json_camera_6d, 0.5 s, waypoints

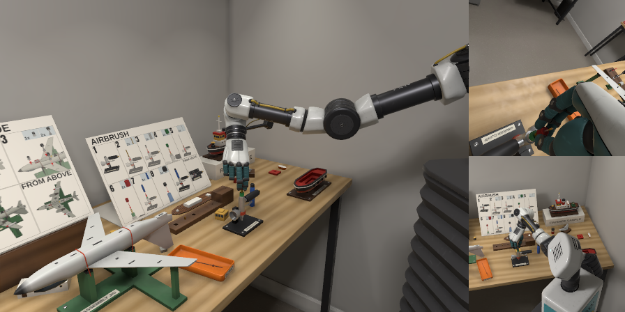R 22 88 1018, 0 95 31, 3 31 -95, 3, tips 15 38 124, 24 56 126, 7 55 125, -10 40 63, -21 40 57. Base. Camera 538, 0 -95 -31
{"arm": {"position": [0.022, 0.088, 1.018], "rotation": [1.000, -0.008, 0.024, 0.026, 0.305, -0.952], "gripper": 0.003, "thumb": [0.015, 0.038, 0.124], "index": [0.024, 0.056, 0.126], "middle": [0.007, 0.055, 0.125], "ring": [-0.010, 0.040, 0.063], "little": [-0.021, 0.040, 0.057]}, "base": [0.000, 0.000, 0.000]}

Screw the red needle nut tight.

{"arm": {"position": [0.023, 0.088, 1.017], "rotation": [0.903, 0.132, -0.410, -0.430, 0.275, -0.860], "gripper": 0.000, "thumb": [0.016, 0.049, 0.121], "index": [0.022, 0.051, 0.123], "middle": [0.005, 0.050, 0.123], "ring": [-0.010, 0.040, 0.059], "little": [-0.021, 0.040, 0.054]}, "base": [0.000, 0.000, 0.000]}
